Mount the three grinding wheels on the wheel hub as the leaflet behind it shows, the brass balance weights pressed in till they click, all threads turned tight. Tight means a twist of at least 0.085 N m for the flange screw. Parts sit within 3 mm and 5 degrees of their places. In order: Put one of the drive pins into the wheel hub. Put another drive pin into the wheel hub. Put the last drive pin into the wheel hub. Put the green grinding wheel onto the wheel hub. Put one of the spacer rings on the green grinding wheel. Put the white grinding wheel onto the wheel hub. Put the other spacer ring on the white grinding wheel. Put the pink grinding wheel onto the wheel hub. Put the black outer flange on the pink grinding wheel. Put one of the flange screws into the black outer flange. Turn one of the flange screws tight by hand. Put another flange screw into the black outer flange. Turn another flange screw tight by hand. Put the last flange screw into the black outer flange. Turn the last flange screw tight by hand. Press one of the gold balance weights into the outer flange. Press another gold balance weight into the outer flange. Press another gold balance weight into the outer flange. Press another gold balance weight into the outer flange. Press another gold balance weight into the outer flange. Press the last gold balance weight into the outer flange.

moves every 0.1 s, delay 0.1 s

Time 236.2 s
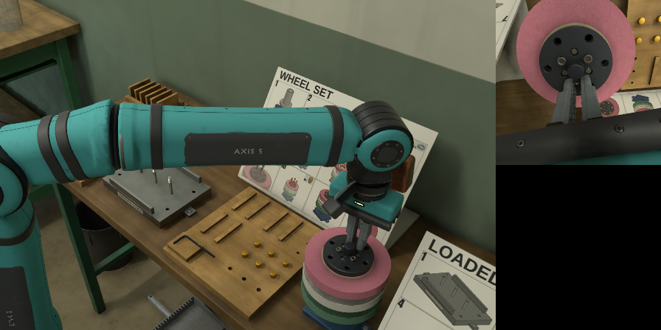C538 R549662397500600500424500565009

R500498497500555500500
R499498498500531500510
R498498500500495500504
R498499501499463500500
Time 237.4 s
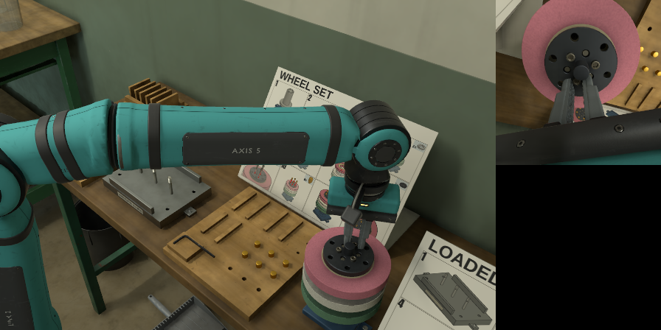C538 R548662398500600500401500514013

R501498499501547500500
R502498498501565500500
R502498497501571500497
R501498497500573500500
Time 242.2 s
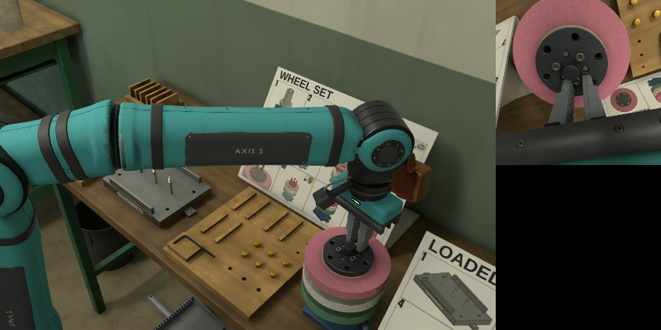C538 R549662397500600500430500572013

R496499501500441500500
R497499500500463500500
hold
hold
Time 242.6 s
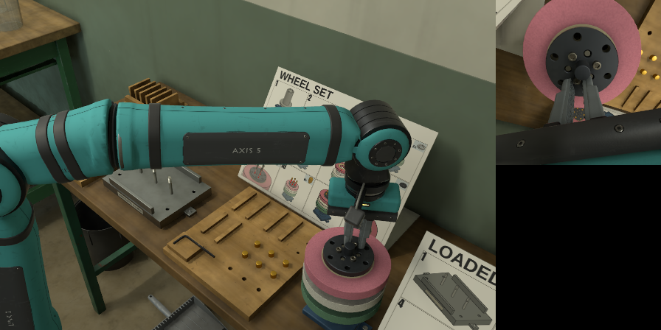C538 R548662398500600500401500515013

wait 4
R498498499
hold
hold
hold
R499498500500503500495
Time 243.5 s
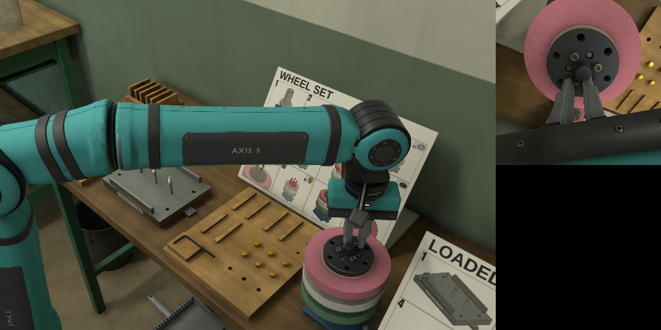C538 R548662398500600500400500507013

R500498499500522500500
R500498499500544500500
R501498498501562500500
R501498498501570500497
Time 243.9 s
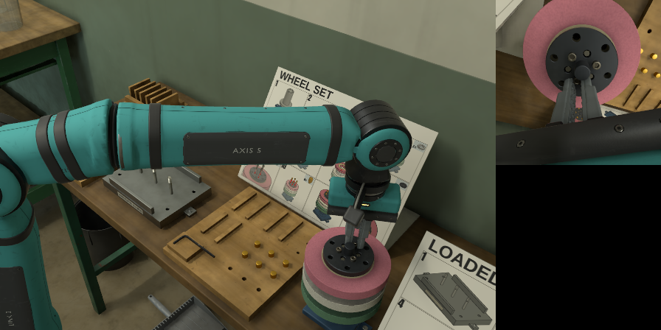C538 R548662398500600500403500525009

R501498497500573500500
R500498496500574500500
R500498496500564500500
R499498497500542500500
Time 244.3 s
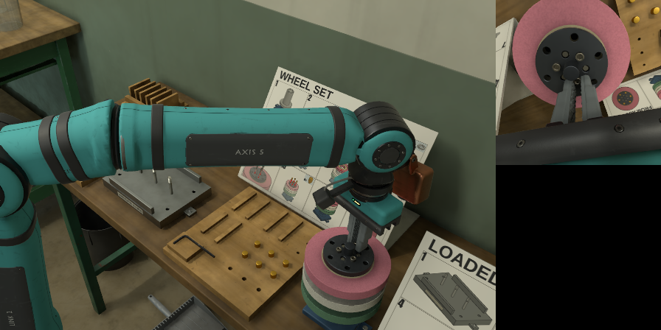C538 R549662397500600501449499586009

R498498499499511500504
R498498501499475500500
R497499503499449500500
R497499503500433500500
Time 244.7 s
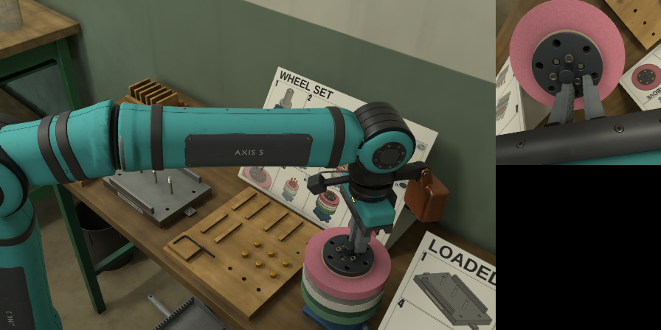C538 R549662397500600500474500597013

R496499502500428500500
R496498501500427499500
R495499501500428499500
R496499501500445500500
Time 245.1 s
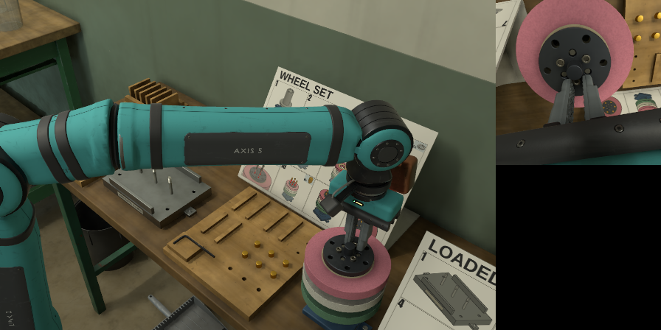C538 R548662397500600500415500553013

R497499500500469500495
R499498500500505500500
R500498499501537500500
R501498498501559500500
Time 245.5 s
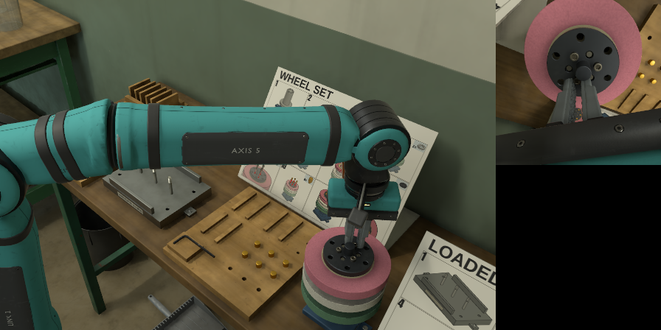C538 R548662398501600500401501511009

R501498498501570500497
R501498497500573501500
R500498496500574501500
R500498496500568500500
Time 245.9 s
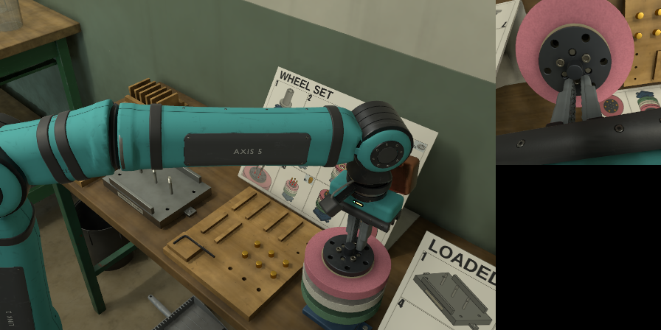C538 R549662397501600501429500571009

R499498497500548500500
R498498499500519500504
R498498501500483500500
R498499502499454500500
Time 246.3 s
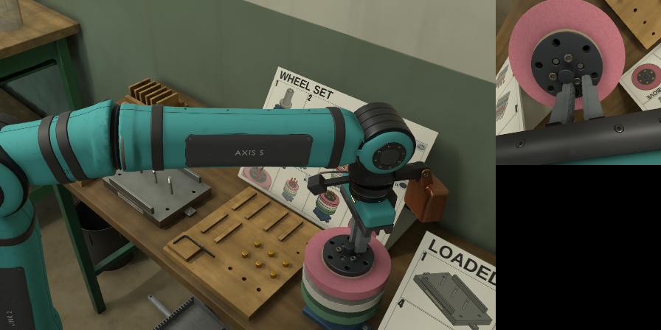C538 R549662397500600501479499598011

R497499502499436499500
R496499502499429500500
R495498502500427500500
R495498501500427500500
